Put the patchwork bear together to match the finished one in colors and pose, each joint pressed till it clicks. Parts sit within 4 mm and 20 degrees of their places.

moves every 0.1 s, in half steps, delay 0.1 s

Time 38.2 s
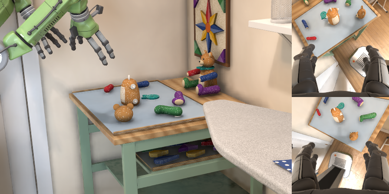C516 R452569651512584552577526441126t518426647i518574647m482574647r482426647e383559600 L407575715553585497477511403126t518574647i518426647m482426647r482574647e330563669

hold
B503498494
B511491480
B521482461
B529475446
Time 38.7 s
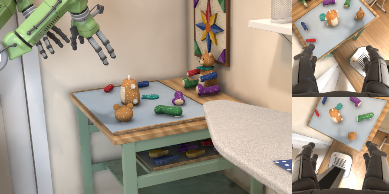C516 R454568648514584552575525439126t518426647i518574647m482574647r482426647e385559599 L411575713553585495474511404126t518574647i518426647m482426647r482574647e332563669

B532472438
B532472439
B528475447
B520483463
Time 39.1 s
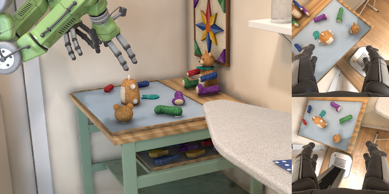C516 R475569629522584549563526427126t518426647i518574647m482574647r482426647e395559594 L444576701550585486458510410126t518574647i518426647m482426647r482574647e355563671

B509492481
hold
hold
hold
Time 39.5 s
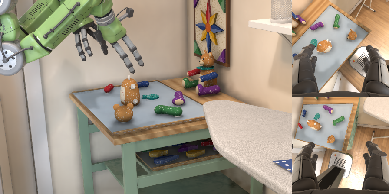C516 R478568622524584548559526424126t518426647i518574647m482574647r482426647e398559591 L450575696550585484454511412126t518574647i518426647m482426647r482574647e364562670

hold
hold
hold
hold
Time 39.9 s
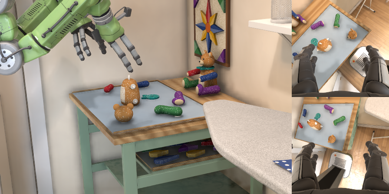C516 R478569623524584548560526424126t518426647i518574647m482574647r482426647e399559591 L450575697550585484454511412126t518574647i518426647m482426647r482574647e364563671

hold
hold
hold
R500502500 L500502500
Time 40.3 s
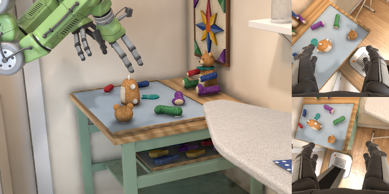C516 R478568623524584548560526424126t518426647i518574647m482574647r482426647e399559591 L450575696550585484454511412126t518574647i518426647m482426647r482574647e364563671

R502514501e500514500 L502514501e500514500
R503530499e500532500 L503530499e500532500
R500546500e498544499 L500546500e498544499
R498554499e494546500 L498556499e493544496
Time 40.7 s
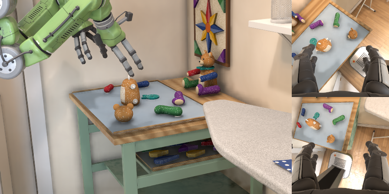C516 R478573623524584548560526424126t518426647i518574647m482574647r482426647e399562591 L451580696550585484454511412126t518574647i518426647m482426647r482574647e364565671

R497552501e494546500 L498554499e495544496
R498546499e498546499 L498546499e498546499
R500544500e500546500 L498542499e502546501
R500546500e500546500 L500544500e500546500
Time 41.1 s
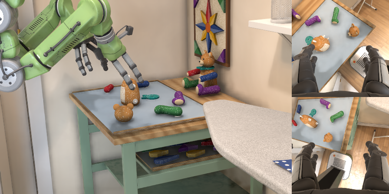C516 R478583623524584548560526424126t518426647i518574647m482574647r482426647e398571591 L450590696550585484454511412126t518574647i518426647m482426647r482574647e363575670

R500542500e502546501 L500542500e502546501
R500530500e508542501 L500530500e507546504
Re508524501 L500512500
L500502500
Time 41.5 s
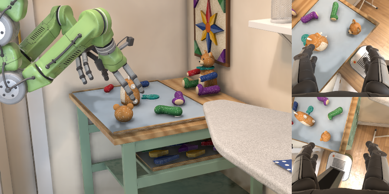C516 R478591623524584548560526424126t518426647i518574647m482574647r482426647e399581591 L450598696550585484454511412126t518574647i518426647m482426647r482574647e364584671

hold
hold
hold
R497502510501506503500t500503500i500497500m500497500r500503500 L500500506502502501500t500497500i500503500m500503500r500497500
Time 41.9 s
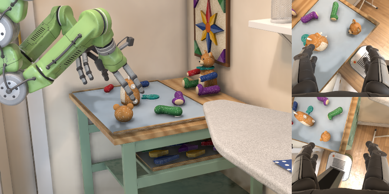C516 R478591623524584548560526424126t518426647i518574647m482574647r482426647e399581591 L450598696550585484454511412126t518574647i518426647m482426647r482574647e364585671

R496504526500514506500t500508500i500492500m500492500r500508500 L500500515506506502500t500492500i500509500m500509500r500491500
R493504550501524511500t500512500i500488500m500488500r500512500 L500500527510512503500t500488500i500512500m500512500r500488500e521494507
R490504570504536514500t500510500i500489500m500489500r500511500 L500500540513518504500t500489500i500511500m500511500r500489500
R488504591505546516500t500508500i500489500m500489500r500511500 L501500551517522505500t500492500i500511500m500511500r500489500
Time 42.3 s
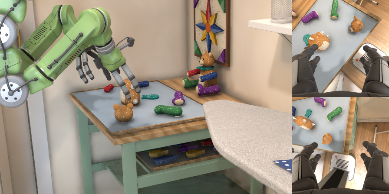C516 R477592630526586545548529417111t518436647i518564647m482564647r482436647e400582588 L450598700548586485448514416112t518564647i518436647m482436647r482564647e367585672

R486508603507552519500t500506500i500496500m500496500r500504500 L501502557521524507500t500494500i500511500m500511500r500489500
R486506611509556519500t500505500i500496500m500496500r500504500 L502502561521526507500t500495500i500511500m500511500r500489500
R485506613509558519500t500498500i500494500m500494500r500506500 L502504561520526509500t500495500i500511500m500511500r500489500
R485506613511558518500t500510502i500475500m500475500r500525500 L499504563520528509500t500493500i500511500m500511500r500489500
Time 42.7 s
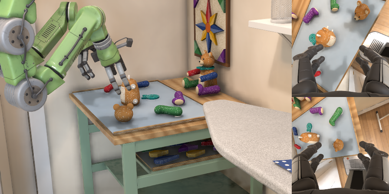C516 R474593651530587538511537408097t518444647i518557647m482557647r482444647e410584583 L450598712542590489434522428090t518556647i518449647m482449647r482551647e375584676

R483506612512558516500t500500499i500499500m500499500r500500499 L500506561518528508500t500492500i500511500m500511500r500489500
R482506610512558514500t500510500i500491500m500491500r500509500 L500506561518528508500t500491500i500512500m500512500r500488500
R482504610510558514500t500497498i500512499m500512499r500488499 L498508560518528510500t500491500i500512500m500512500r500488500
R482506610512558514500 L498508558518528510500t500491500i500506500m500506500r500494500
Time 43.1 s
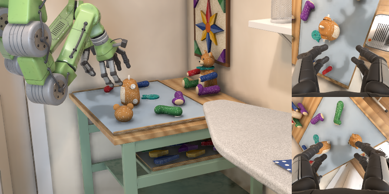C516 R471595674535589531469542415080t518449647i518546647m482546647r482454647e423585596 L450600725534594493420526446068t518546647i518462647m482462647r482538647e382582682

R483506608513558512500 L498510558516528509500t500491500i500505500m500505500r500495500
R485506608513558511500t500498500 L501512557516528509500t500489500i500504500m500504500r500496500
R485506606513556511500 L501512557516528509500t500496499i500508498m500508498r500492498
R488510597514552509500 L499512556516528509500t500486496i500524493m500524493r500476493
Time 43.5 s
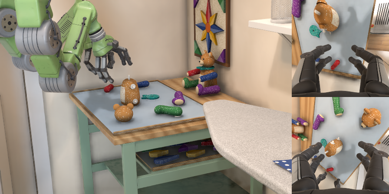C516 R468596696538590522434543438093t518445646i518554647m482554647r482446646e427582617 L450603738527596497409524466049t518534647i518469647m482469647r482531647e388579688

R492514584513544506500 L499514556516528509500t500496500i500501500m500501500r500499500
R498516560510532503500 L499516556513528511500t500490498i500508498m500508498r500492498
R501514538508520502500e502494521 L500516554513528511500t500503502i500488503m500488503r500512503e521484528
R503510516504510501500 L500516554513528511500
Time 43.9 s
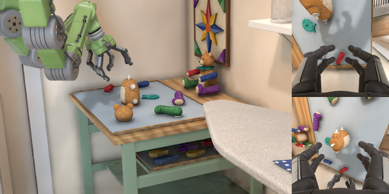C516 R467599712541590517418544463094t518445646i518554647m482554647r482446646e428577633 L450606750519598502403519488029t518525645i518480645m482480645r482520645e392578694

R503504503 L500518552513528512500
L500522552511526512500
R499502496 L499524550511526512500
L499526544510522509500
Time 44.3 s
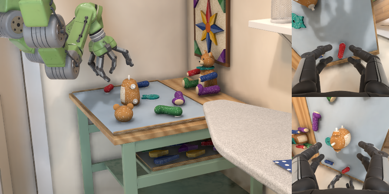C516 R467601714541590517417544465094t518445646i518554647m482554647r482446646e428576635 L450611762512599506401511508042t518529647i518471646m482471646r482529646e397575700

L500526534508518507500
R499498497 L502520521505510504500
L501514509
L499508502502502501500
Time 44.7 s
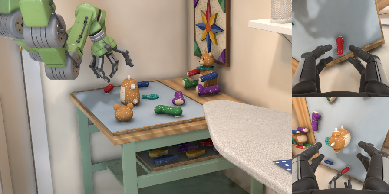C516 R467601714541590517417544465094t518445646i518554647m482554647r482446646e428576634 L450616769508599509402506520042t518529647i518471646m482471646r482529646e399575704

hold
hold
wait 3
R499496496 L499496496
hold
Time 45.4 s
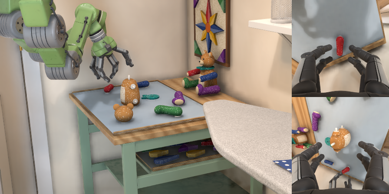C516 R467601714541590517417544465094t518445646i518554647m482554647r482446646e428576634 L450617769508599509402506520042t518529647i518471646m482471646r482529646e399576704

L499496496
hold
hold
R503510499 L501510498
R508522501 L503524499501500498500
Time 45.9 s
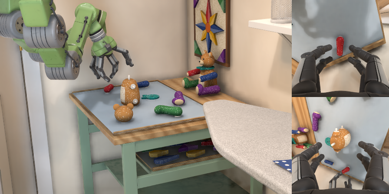C516 R467601714541590517417544465094t518445646i518554647m482554647r482446646e428576634 L450617769508599509402506520042t518529647i518471646m482471646r482529646e399575704

R516542503499502502500 L504542501
R523558505 L505554504503500499500t500497500i500502500m500502500r500498500
R529568507 L503556503503500499500t500495500i500505500m500505500r500495500
R529568507t500506500i500497500m500497500r500503500 L504548501t500495500
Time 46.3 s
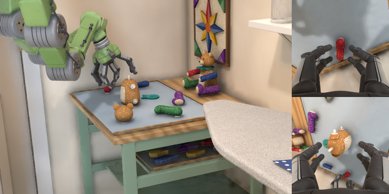C516 R471610715540590516416543466094t518445646i518554647m482554647r482446646e430577634 L451626769508599510402506520040t518528647i518472646m482472646r482528646e399578704

R527560508t500508500i500495500m500495500r500505500 L502528501t500495500i500505500m500505500r500495500
R522550505i500495500m500495500r500505500 L500512500t500495500i500505500m500505500r500495500
R514532502t500502500i500495500m500495500r500505500 L499502497t500495500
R506516500i500495500m500495500r500506500 Lt500495500i500504500m500504500r500496500
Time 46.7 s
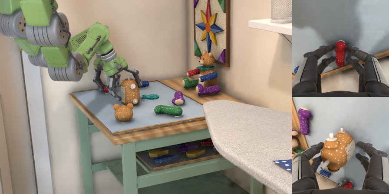C516 R476622717540590516416543466082t518452646i518550647m482550647r482450646e431577633 L452632770509599510402506520028t518521647i518478646m482478646r482522646e399579703

Ri500495500m500495500 L499498497t500495500i500504500m500504500r500496500
Rt500502500i500495500m500495500r500505500 Lt500499500i500499500m500504500r500496500
Rt500503500i500495500m500499500r500505500 Lm500499500r500499500
R501500498t500504500i500495500r500501500 Lt500486494i500519493m500518493r500483493
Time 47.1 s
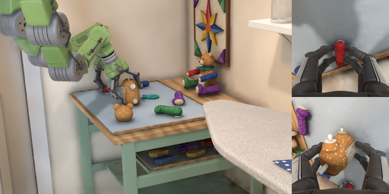C516 R477624717540590516417543466076t518453647i518545647m482546646r482455646e432577633 L452632770509599510402506520025t518519647i518478647m482480647r482519647e399579703

Rt500503500i500499500 Lt500474487i500537482m500535482r500466482
Rt500504500i500500501 Lt500466480i500546471m500546470r500456471
R499498497t500501500i500498500m500498500r500502500
Rt500514499i500477497m500478498r500522498 Li500543472
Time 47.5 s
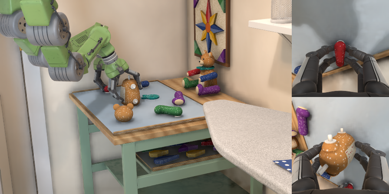C516 R477624717540590516417543466073t518456647i518545647m482547646r482455646e432577633 L452632770509599510402506520018t519515645i518482646m482482646r482517645e399579703

Rt500528494i500457488m500458490r500542489 Lt500471484i500540476m500541474r500460476
Rt500537490i500446480m500446482r500553481 Lt500477489i500533483m500534482r500468483
Lt500478490i500532484m500533483r500469484
Rm500448481
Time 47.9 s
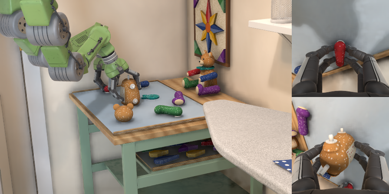C516 R477623717540590516416543466066t519460646i518542646m482543646r482459646e432577633 L452632770509599511402506520018t519515645i518482646m482482646r482517645e399579703

Lm500533482
hold
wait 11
R501494498 L499490497
R501484498 L501480496
